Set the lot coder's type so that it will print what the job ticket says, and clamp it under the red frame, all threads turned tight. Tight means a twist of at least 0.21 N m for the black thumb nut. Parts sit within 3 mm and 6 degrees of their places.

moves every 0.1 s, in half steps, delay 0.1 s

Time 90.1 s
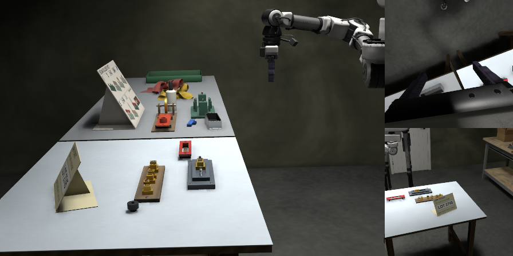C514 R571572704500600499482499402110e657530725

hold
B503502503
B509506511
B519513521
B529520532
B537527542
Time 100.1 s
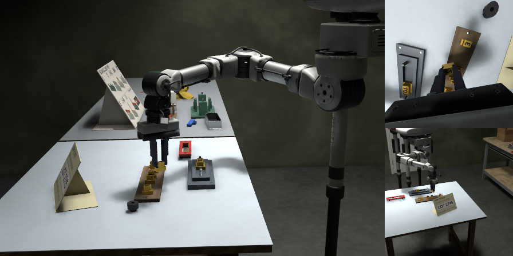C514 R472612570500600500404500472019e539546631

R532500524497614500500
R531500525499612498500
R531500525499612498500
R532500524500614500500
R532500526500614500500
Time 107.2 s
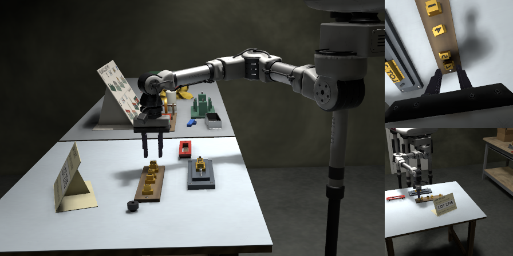C514 R462618605500600499400500500035e547549637

hold
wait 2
R500504500
R499510498
R499520498500498500500
R500526500
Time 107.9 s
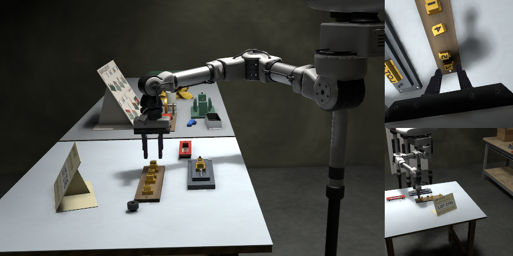C514 R462619605499600499400499500035e547550637

R500524500
R500516500
hold
hold
R500500500500500500465
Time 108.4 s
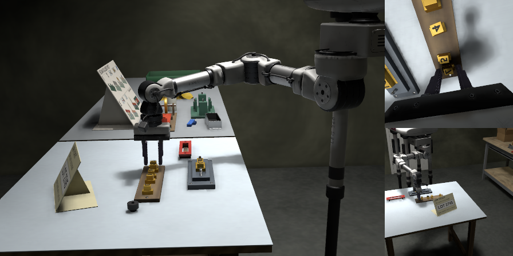C514 R462623605500600499400500499035e546552637

hold
hold
hold
hold
hold
hold
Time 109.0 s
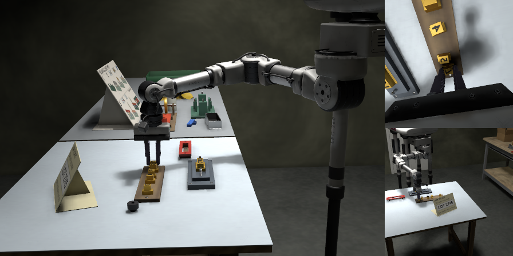C514 R462624605500600499400500499019e546552637

hold
R500492500
R500480500
R503458500500504500500
R504446499500512500500
R515450494500534500500e514478505
R525468487499562498500
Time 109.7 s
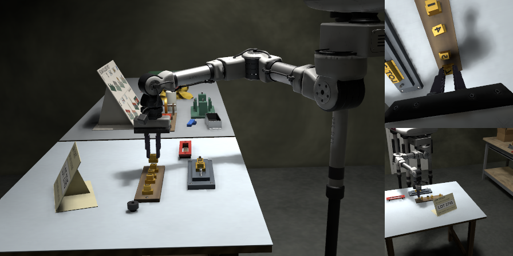C514 R463615605499600499400499506019e548547637

R536484481499586498500
R543494481500602500500
R547500480500610500500
R547500480498612501500
R545500480498612501500
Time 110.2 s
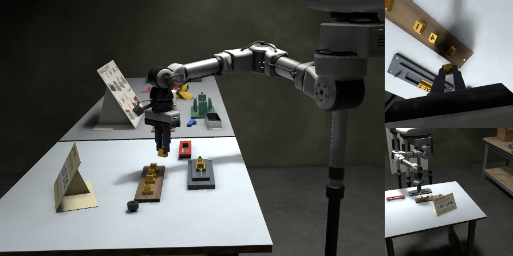C514 R473612600499600500438500579019e555542640

R545500480499612498500
R546500478499612498500
R546500478498610501500
R546500478498610501500
R547500480497612500500
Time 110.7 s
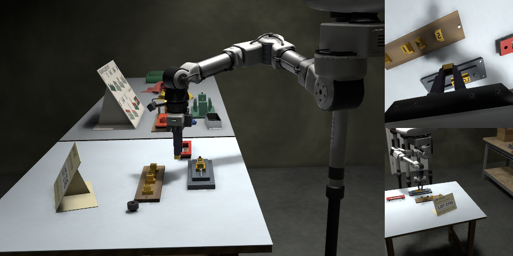C514 R485612595499600500534500594019e562535641

R545500480499612498500e520476500
R545500480499610498500
R543502481497604500500e523500508
R540508483498594501500e523514511
R526518488500566500500
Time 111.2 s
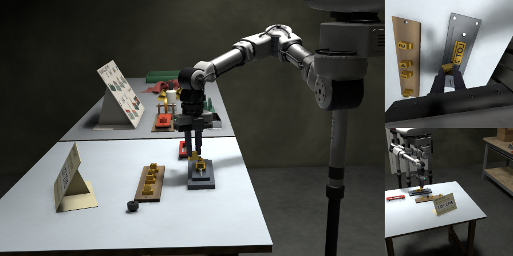C514 R497612590500600499597500525019e568532642

R514528495499536498500
R505526496499514498500
R502518499500504500500
R500508500
hold
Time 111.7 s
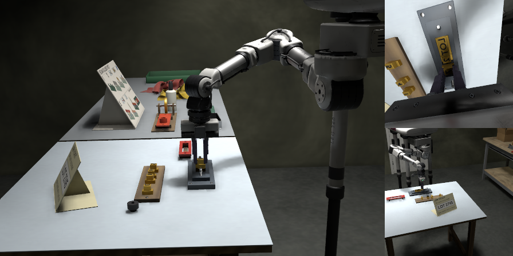C514 R500618588500600500600500501019e568534643

hold
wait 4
R501500504500502500500
R500502507
R499504506
R500504503
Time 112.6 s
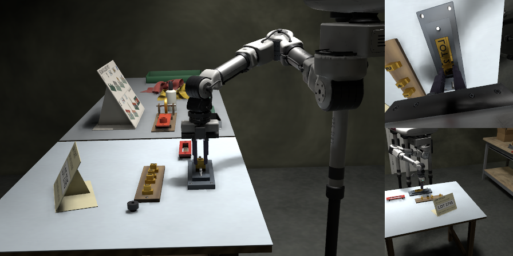C514 R500618589500600499600500500019e568534643

R500506500
R500508500
R498510501
R500512503
R500512503
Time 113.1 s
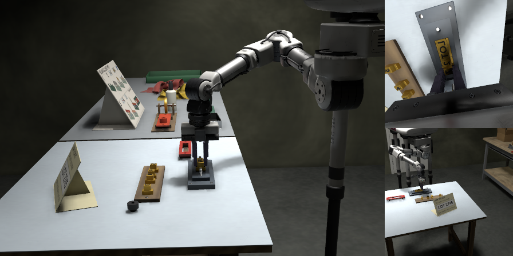C514 R500620590501600499600499500019e568535643

R500510503
R500506503
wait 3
R500500503500500500516
hold
hold
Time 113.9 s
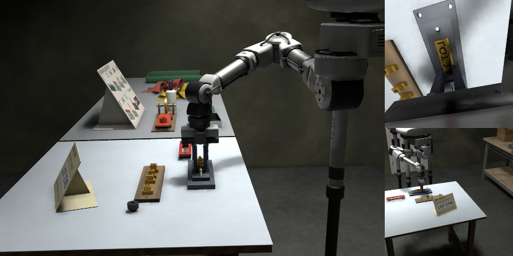C514 R500622590500600499600500501019e567536643

hold
hold
hold
hold
hold
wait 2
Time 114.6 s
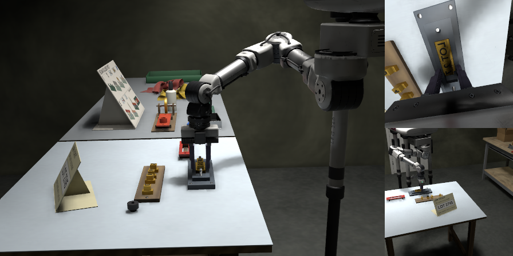C514 R500622590500600499600500500035e568536643

R502494499
R500484500
R494470499
R485462496
R460470490500498500500
R435484486500496500500
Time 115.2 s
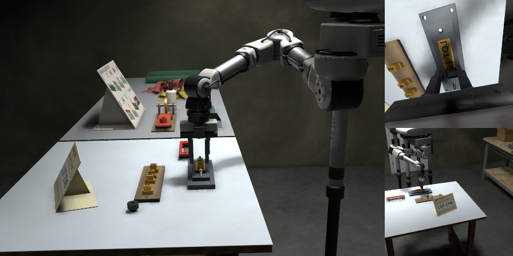C514 R498616589500600499600500500035e566533642

R415494483500494500500
R406498480501492502500
R401500481501492502500
R403502479500494500500
R415508483500494500500
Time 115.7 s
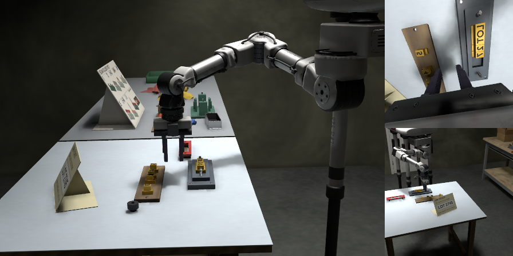C514 R475615585501600499600499506035e545537633

R433514487
R460516492500498503500e472522486
R482514496e486518495
hold
hold
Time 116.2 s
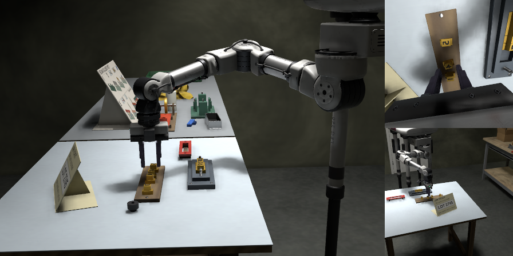C514 R462618582500600499600500509035e538541629

hold
hold
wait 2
R501506502500496500500
R502510503500494500500
R502520503
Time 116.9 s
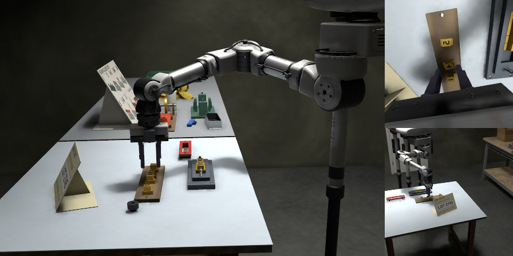C514 R463619582500600499599500511035e538542629

R500526503
R500522500
R500514500
hold
R500502500
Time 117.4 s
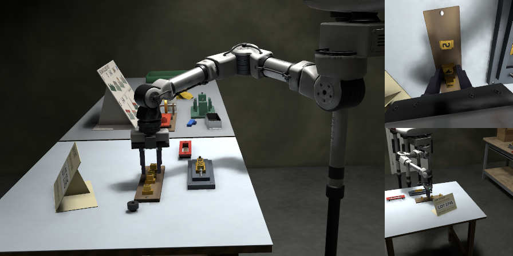C514 R463623583500600499599500512035e538544630

R500500500500500500465
hold
hold
hold
hold
hold
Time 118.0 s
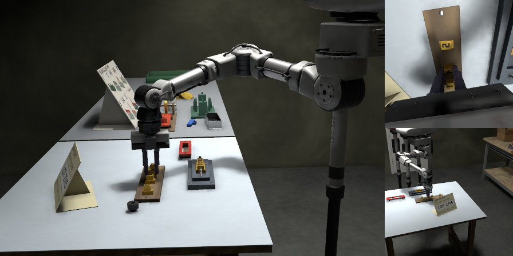C514 R463623583500600499599500512019e538544630

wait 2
R500492500
R500482500
R502464499
R507450500
R526450501500502500500
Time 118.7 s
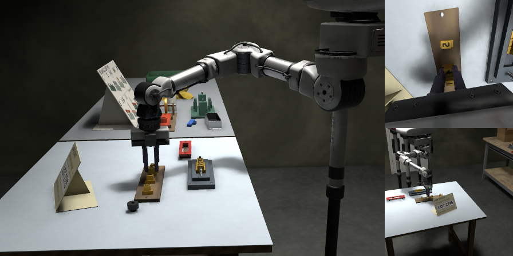C514 R463618582500600499599500511019e539540630

R548462502502504499500
R572480504502506499500
R591494505499508498500
R601500505499508498500
R601502505499508498500
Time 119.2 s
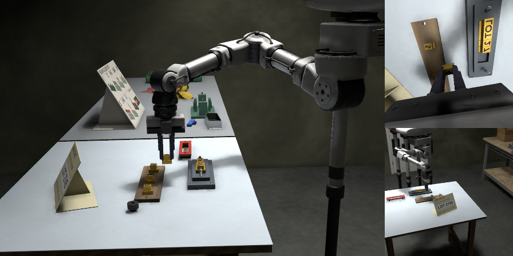C514 R480612584500600500600500506019e553533637

R592504504500508500500e570490528
R580510504500508500500
R551520502
R526528501
R508526501
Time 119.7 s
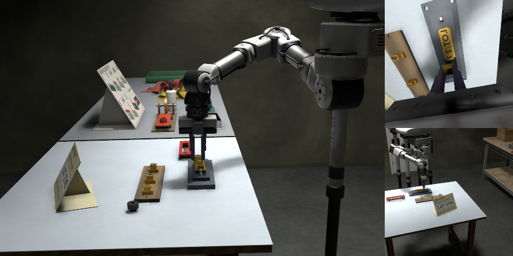C514 R499615584499600500600501501019e565532642

R503518500
hold
hold
hold
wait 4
R501500504
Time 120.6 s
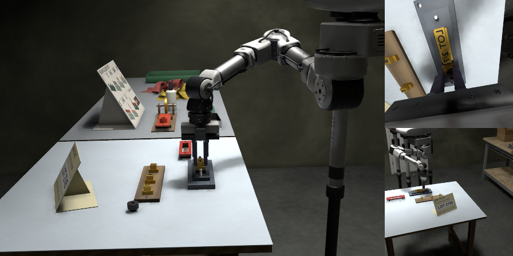C514 R500618585500600500600500501019e565533642

R500502507
R499504506
R501506502
R500508500
R500508500
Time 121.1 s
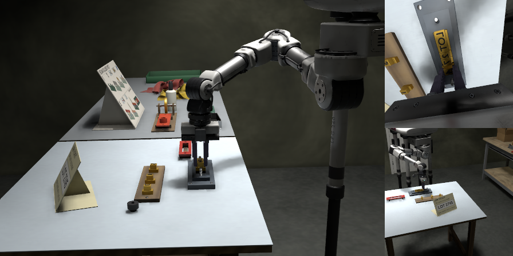C514 R500619586500600500600500501019e566534642

R500510500
R501512502
R501512502
R500510503
hold
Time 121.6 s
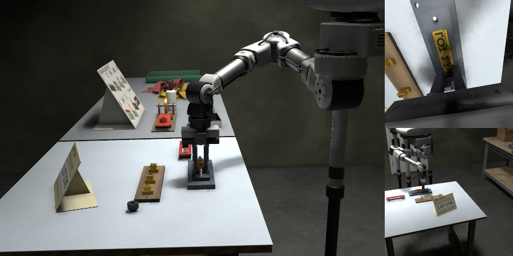C514 R500622586500600499600500501019e565536642

hold
hold
R500500500500500500516
hold
hold
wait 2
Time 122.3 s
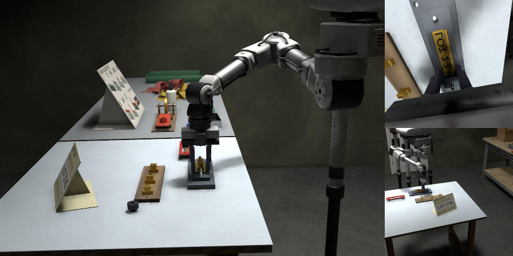C514 R500622586500600499600500501035e565536643

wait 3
R500494500
R498484501
R495470504
R486462505
R463470510500502500500
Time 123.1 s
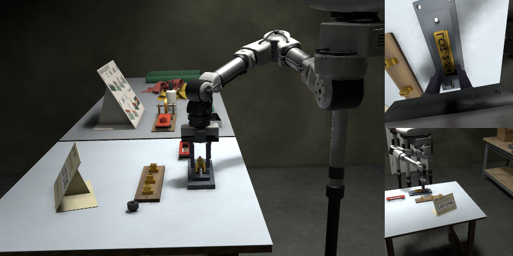C514 R499618586500600499600500501035e566533642

R436484517500504500500
R415494523500506500500
R407498526500506500500
R403500527500506500500
R406502527
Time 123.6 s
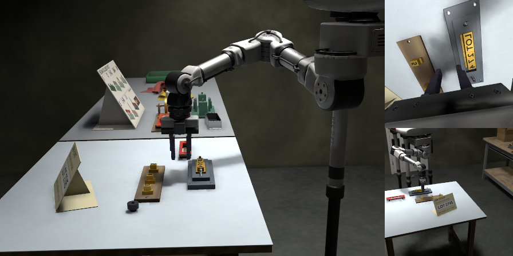C514 R480615591500600499600500497035e553536637

R418508523501504502500
R434514519501504502500
R459516512
R482512506
R494506502
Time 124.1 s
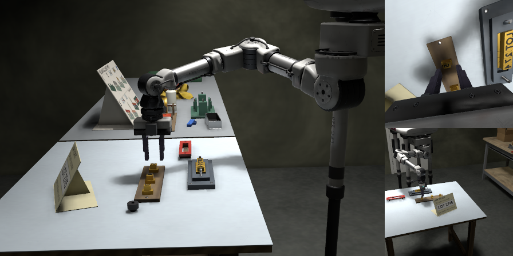C514 R463617596501600499600499494035e543540633

hold
R500502500
hold
hold
hold
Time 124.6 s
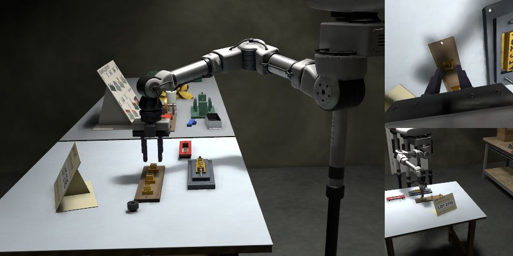C514 R463618596500600499600500494035e543540633

R501504502
R502510503
R501518502
R500524500
R500522500
R500514500
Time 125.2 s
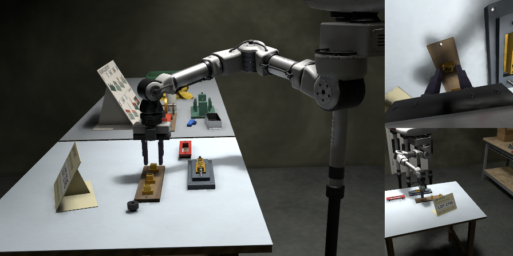C514 R463622597500600499600500494035e543542633

R500506500
hold
hold
R500500500500500500465
hold
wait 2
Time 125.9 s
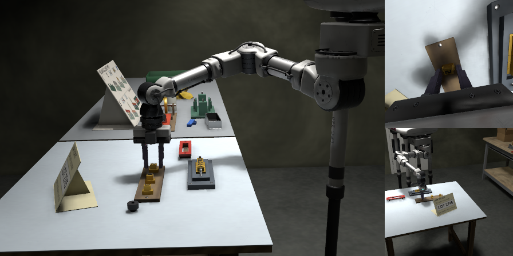C514 R463623597500600499600500494035e543543633

hold
hold
hold
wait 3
R500490500
R502478499
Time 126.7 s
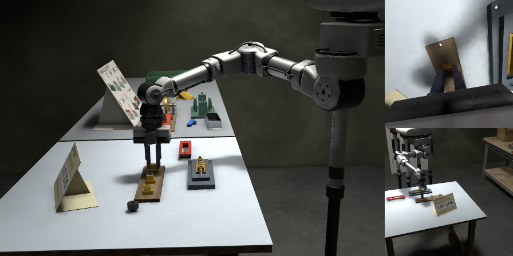C514 R463623597500600499600500494019e543543633

R511456495e512480503
R526444488500498500500e523474508
R555452477
R581472465500496500500
R598490455499494498500
